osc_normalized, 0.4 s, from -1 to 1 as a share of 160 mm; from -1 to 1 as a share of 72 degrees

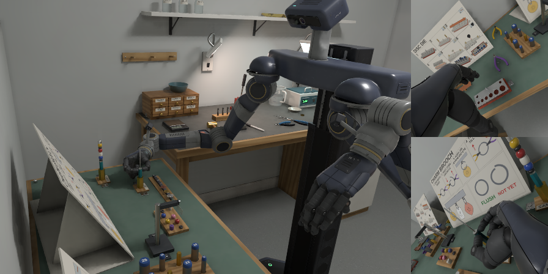R 574 -208 68, 1 99 -15, 100 0 1, 1, tips 18 34 107, 19 57 108, 7 44 68, -10 42 60, -22 41 55. L 383 421 232, 0 0 -100, -100 0 0, 96, tips 15 12 123, 21 -106 124, 4 -106 125, -13 -107 122, -28 -104 102. Base. Camera 897 806 617, -46 -81 -36, -88 48 5

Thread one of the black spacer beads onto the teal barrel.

[0.000, 0.000, 0.000, 0.000, 0.000, 0.000, 0.76, -0.007, -0.040, 0.001, -0.009, 0.050, 0.001, 0.000, 0.000, 0.012, 0.000, 0.000, 0.012, -0.002, 0.000, 0.012, 0.000, 0.000, 0.000, 0.000, 0.000, 0.000, -1.00, 0.000, 0.000, 0.000, 0.000, 0.000, 0.000, 0.000, 0.000, 0.000, 0.000, 0.000, 0.000, 0.000, 0.000, 0.000, 0.000, 0.000, 0.000]
